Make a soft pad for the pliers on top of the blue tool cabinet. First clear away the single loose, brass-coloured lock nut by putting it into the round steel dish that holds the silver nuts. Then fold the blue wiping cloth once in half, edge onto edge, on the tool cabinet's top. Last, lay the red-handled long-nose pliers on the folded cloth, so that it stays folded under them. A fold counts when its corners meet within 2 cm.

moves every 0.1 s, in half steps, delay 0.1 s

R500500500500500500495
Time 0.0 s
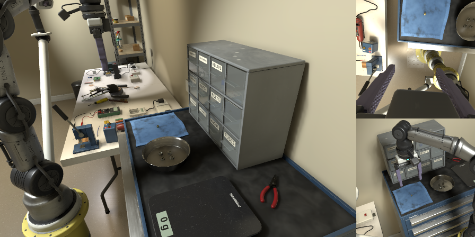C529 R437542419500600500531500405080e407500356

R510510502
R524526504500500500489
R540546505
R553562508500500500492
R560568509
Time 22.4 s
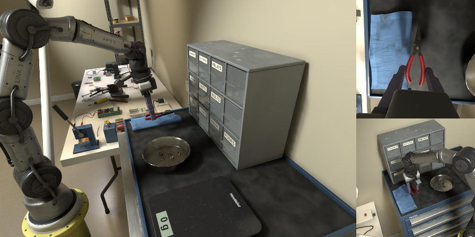C529 R470592422512599503530500405038e419506365

R472502565500498500500
R479502544
R490500520
hold
R500500500
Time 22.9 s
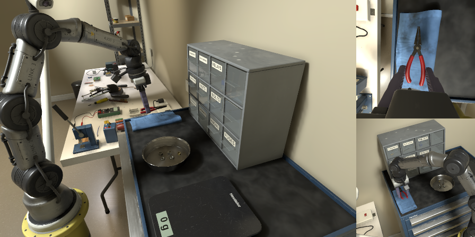C529 R464592435512599503531500405038e420508374

hold
R500504500
R500520500
R500536500
R500542500
R500538500
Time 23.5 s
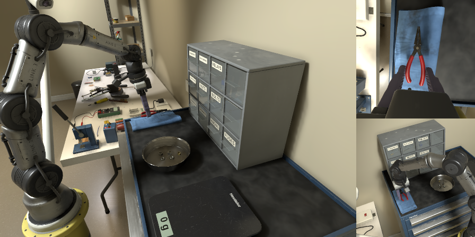C529 R464597435512599504531500405039e420509375

R500534500
R500528500
R500516500
hold
hold
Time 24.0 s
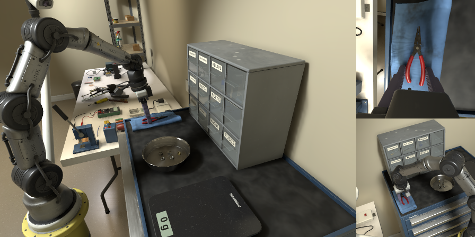C529 R464604435512599504531500405039e422511377

hold
R500496500500500500514
R500492500500500500517
R500474500
R499454498500500500508
R499434498
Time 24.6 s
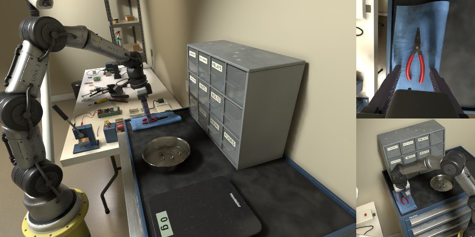C529 R464600435512599504531500405062e421510376

R497420495500500500512
R494416492
R493420490500500500504
R494438492
R495458494
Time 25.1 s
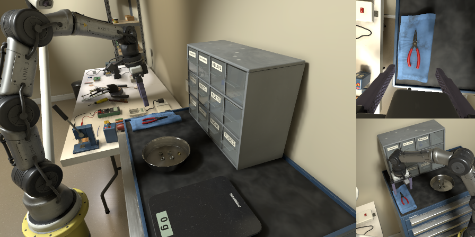C529 R463579433512599504531500405080e417506370

R498480496
hold
hold
hold
hold
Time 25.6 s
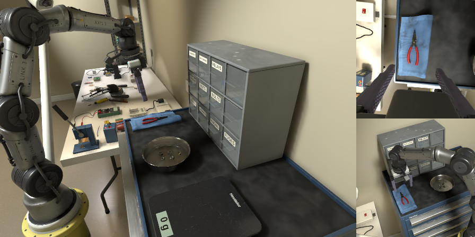C529 R463576432512599504531500405080e416505369

hold
hold
hold
hold
hold
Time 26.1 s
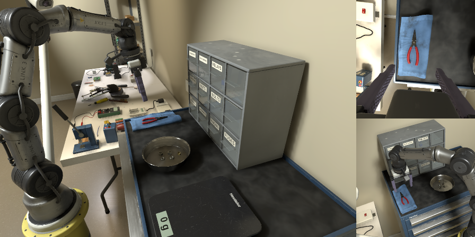C529 R463576432512599504531500405080e416505369

done
